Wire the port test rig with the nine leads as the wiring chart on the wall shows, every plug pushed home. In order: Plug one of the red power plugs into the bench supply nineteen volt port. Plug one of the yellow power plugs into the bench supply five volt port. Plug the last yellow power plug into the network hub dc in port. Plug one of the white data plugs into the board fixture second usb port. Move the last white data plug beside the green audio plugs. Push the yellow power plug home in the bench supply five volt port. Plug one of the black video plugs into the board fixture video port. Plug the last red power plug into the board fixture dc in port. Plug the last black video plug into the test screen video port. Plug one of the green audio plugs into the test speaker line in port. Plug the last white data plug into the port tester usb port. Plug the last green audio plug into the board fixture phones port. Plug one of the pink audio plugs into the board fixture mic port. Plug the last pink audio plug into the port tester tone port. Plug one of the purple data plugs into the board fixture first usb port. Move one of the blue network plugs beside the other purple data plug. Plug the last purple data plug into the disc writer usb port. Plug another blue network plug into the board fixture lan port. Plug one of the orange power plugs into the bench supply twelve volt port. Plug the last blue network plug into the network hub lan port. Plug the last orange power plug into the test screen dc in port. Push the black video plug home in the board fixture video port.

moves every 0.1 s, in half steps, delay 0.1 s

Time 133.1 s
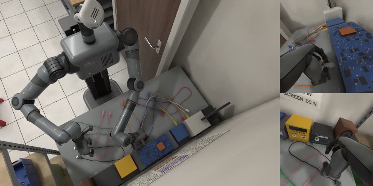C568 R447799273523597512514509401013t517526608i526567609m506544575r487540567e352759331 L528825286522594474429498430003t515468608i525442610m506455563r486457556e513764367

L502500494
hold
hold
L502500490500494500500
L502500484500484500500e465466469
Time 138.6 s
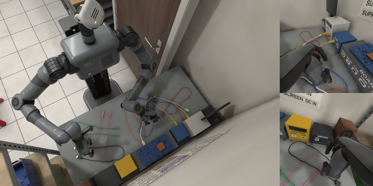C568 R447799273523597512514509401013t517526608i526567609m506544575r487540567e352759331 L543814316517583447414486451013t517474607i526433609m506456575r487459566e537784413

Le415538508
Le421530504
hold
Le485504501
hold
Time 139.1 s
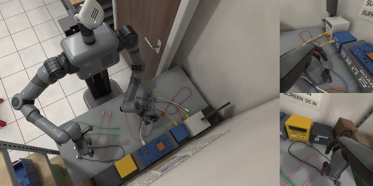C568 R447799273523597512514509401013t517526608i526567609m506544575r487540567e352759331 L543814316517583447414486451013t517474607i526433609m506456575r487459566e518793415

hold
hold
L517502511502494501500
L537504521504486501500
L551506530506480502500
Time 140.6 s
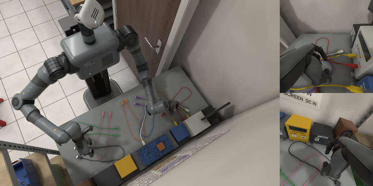C568 R447799273523597512514509401013t517526608i526567609m506544575r487540567e352759331 L588820343533590473457489411013t517474607i526433609m506456575r487459566e526790414

L565506538503476503500
L554506532503480503500
L542504525503484503500
L525500514501490503500
hold
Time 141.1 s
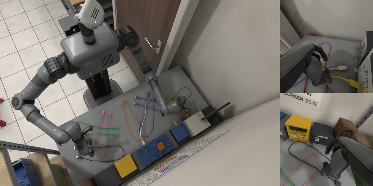C568 R448799273523597512514509401013t517526608i526567609m506544575r487540567e352759331 L603822352534592483475491404013t517474607i526433609m506456575r487459566e532786410

hold
L498500499
hold
hold
L516512493499504497500t500502500i500499500
L528524487498508495500
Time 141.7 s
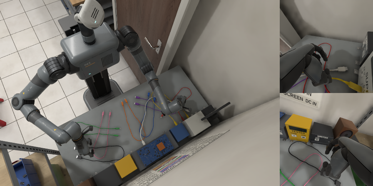C568 R447799273523597512514509401013t517526608i526567609m506544575r487540567e352759331 L604822352534593483476491403013t517474607i526433609m506456575r487459566e533786409

L533528487496510494500
L530528488496510494500
L523526490496510494500
L518524492496510494500
L511526494496510494500t501500501
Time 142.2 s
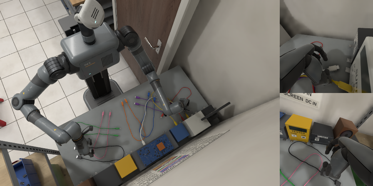C568 R447799273523597512514509401013t517526608i526567609m506544575r487540567e352759331 L611829349537590477467489406014t516475607i526432609m506456575r487459566e535784409

L507528494496510494500t502500501
L502526494496508494500
L501522498498508495500t502500500
L500516500
Lt501500500
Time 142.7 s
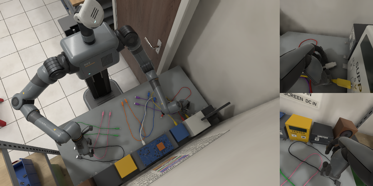C568 R447799273523597512514509401013t517526608i526567609m506544575r487540567e352759331 L613834348539587469458487410015t518476608i526432609m506456575r487459566e534786413

L501510498502500501500
hold
Lt499500500
L504506501t499499500
L506504507504498501500t499494498i500506498m500500499r500500499
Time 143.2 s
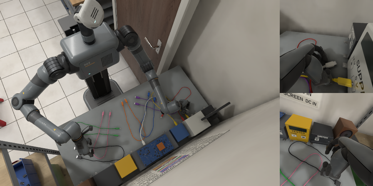C568 R447799273523597512514509401013t517526608i526567609m506544575r487540567e352759331 L612835348539587468457487411015t519476608i526432609m506456575r487459566e534786413

L508504512506496507500t499498500i500502500m500500501r500501500
L509506516511494511500t500494498i500504498m500500499
L511506517512492513500t501485495i499510495m500500497r500500498
L512506518512490513500t500496499i500503499m500500499r500499500
L509506514509490510500t501493498i500505499m500500498r500499498
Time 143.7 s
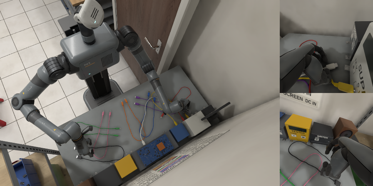C568 R447799273523597512514509401013t517526608i526567609m506544575r487540567e352759331 L614835350534590474460489409008t517472607i525438606m506456574r487460566e535785411

Lt500504502i500494504m500500502r500500502
L501502503t500505502
Lt500505503i501494503
Lt500502501i500498500
Lt500499500i500501500
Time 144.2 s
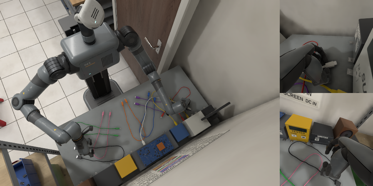C568 R448799273523597512514509401013t517526608i526567609m506544575r487540567e352759331 L615836352531593479465491407010t517473608i526435609m506456574r487460567e536783409

L503498497500496500500t500495500i500505500
L505498493500488500500
Lt500496500i500505500
L501500498500496500500i500506500
L500500500t500496497i499507496r500500499
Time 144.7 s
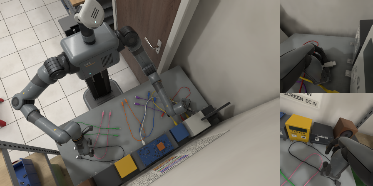C568 R448799273523597512514509401013t517526608i526567609m506544575r487540567e352759331 L616836352532593481470491405005t517469608i525439610m506456575r487460567e537782406

Lt502486492i499515490m500500497r500500497
Lt504476485i498522482
Lt505475485i498522482m500500497r500500497
Lt505473484i498525481m500500497r500500497
Lm500500497r500500497
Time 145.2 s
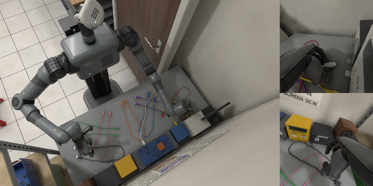C568 R448799273523597512514509401013t517526608i526567609m506544575r487540567e352759331 L616836351532593481470491405002t517468607i525442609m506456572r487460564e537782405

L498488506i498526480m500500497r500500497
L496472511i498526479m500500497r500500497e505504519
L492456516500502500500
L488446519m500500497r500499497
L478440524500506496500
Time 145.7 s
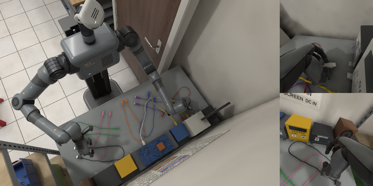C568 R448799273523597512514509401013t517526608i526567609m506544575r487540567e352759331 L615830353532593481470491405002t516467608i525442610m506456567r487460559e537783409

L464434527498514493500
L448430529495522490500t507473483m500499498r500499499
L438428532495526485500e476520585
L431428534493530484500e475514591
L428430532493532484500e472508590
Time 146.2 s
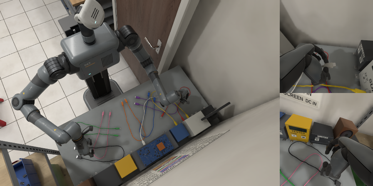C568 R447799273523597512514509401013t517526608i526567609m506544575r487540567e352759331 L604811361536589473455491411002t516467608i525442610m506455564r487458557e532788426

L426430529491532484500e469502587
L426430525489532485500e469496585
L425432512485528483500e471494570
L424436492479524483500e472496549
L426444469472518483500e477500526
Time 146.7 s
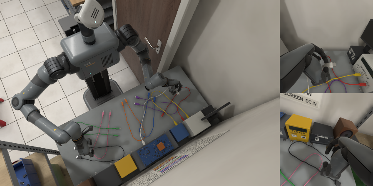C568 R448799273523597512514509401013t517526608i526567609m506544575r487540567e352759331 L584791367539579452430492429002t516467608i525442610m506455564r487458557e524789449

L427452450470512482500e482506502
L428456442468508483500e467518479
L429456438466508483500e458522469
L428458438467508485500e473516470
L427462440471510487500e489510472
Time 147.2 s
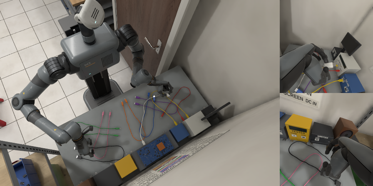C568 R448799273523597512514509401013t517526608i526567609m506544575r487540567e352759331 L564776353543555429421486441002t516467608i525442610m506455564r487458557e516792448

L424474443482518491500e495508474
L418490447496526499500e497508475
L413502454507532503500e497506473
L411512459519536505500e498506471
L410516461524538505500e497504464
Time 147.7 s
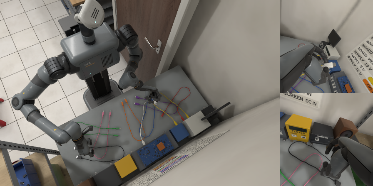C568 R448799273523597512514509401013t517526608i526567609m506544575r487540567e352759331 L541770338531544416410484458002t516467608i525442610m506455564r487458557e514794440

L412516462526538504500e496504460
L419516465525534503500e495504457
L432514470521528502500e487504463
L454508480513520501500t507474483i498526477r500499500e479504477
L479502492506510500500e486502492
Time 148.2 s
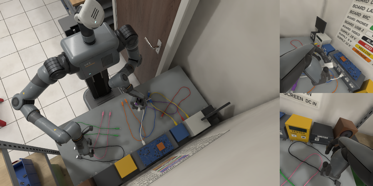C568 R447799273523597512514509401013t517526608i526567609m506544575r487540567e352759331 L517775328504563422402488486002t516467608i525442610m506455564r487458557e512795429

Le496500499
hold
hold
hold
L483502489507512498500
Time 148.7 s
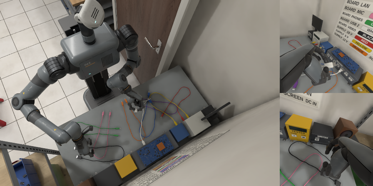C568 R448799273523597512514509401013t517526608i526567609m506544575r487540567e352759331 L515775327500565424401488490002t516467608i525442610m506455564r486457557e510796428

L464502477516524498500
L448504467523532496500
L440504462526538493500
L431506456530544490500e505490427
L424508453531546486500e504486422
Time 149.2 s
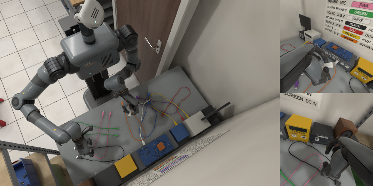C568 R447799273523597512514509401013t517526608i526567609m506544575r487540567e352759331 L504776321486576437401491511002t516467608i525442610m506455564r486457557e510795418

L427524455527544485500e500484438
L436544460522536487500e500488461
L469570481e505502508
L499592502499496502500e510514553
L518600514492484505500e509516572
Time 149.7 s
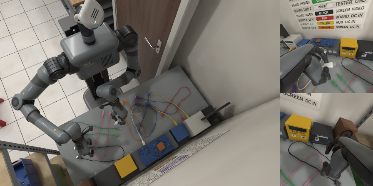C568 R447799273523597512514509401013t517526608i526567609m506544575r487540567e352759331 L486787311479590461409496542002t516467608i525442610m506455564r486457557e511792406

L523598513491480507500e505512566
L525590503494474504500e497506542
L526582489497470501500e485504511
L526568471503468499500t507474484e473500477
L527554459510464497500e465496446
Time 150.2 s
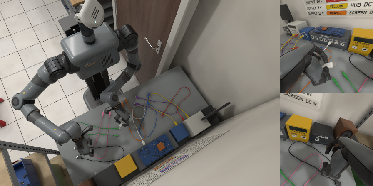C568 R448799273523597512514509401013t517526608i526567609m506544575r487540567e352759331 L492813312485587453403495522002t516467608i525442610m506455564r486457557e510795419

L528542455511464498500e464490432
L525538456511468498500e481484428
L521536463510472497500e498478433
L516536470509478499500e505478442
L512534479506484500500e510480457
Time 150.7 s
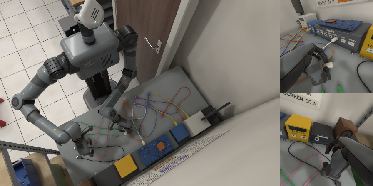C568 R447799273523597512514509401013t517526608i526567609m506544575r487540567e352759331 L500826300501591459400497491002t517467608i525442610m506455564r486457557e504792401

L509532487504490500500e512484468
L505528491502494501500e511488478
L505522493502496501500e508492486
L503512497e503496493
Le501500498
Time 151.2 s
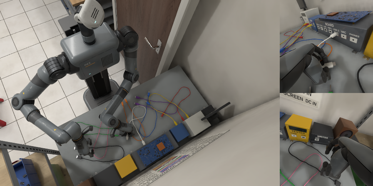C568 R447799273523597512514509401013t517526608i526567609m506544575r487540567e352759331 L502834297505593463402497481002t517467608i525442610m506455564r486457557e506788393

hold
hold
Rt500498499i500502500 Lt506479489i499521483
Lt502493497i499508495
Lt500501500i500499500
Rt500499500 L500500500500498500500t500502500
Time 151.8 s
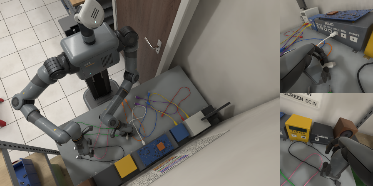C568 R447799273523597512514509401015t517524607i526568609m506544575r487540567e352759331 L502835297504593464402497481003t517468608i525442610m506455564r486457557e507788393

Lt500502500i500498500
L500500500t500502500i500498500
Lt500505500i500493500m500500502r500501501
Lt501507500i501493499m500501505r500501505
Lt501504500m500502507
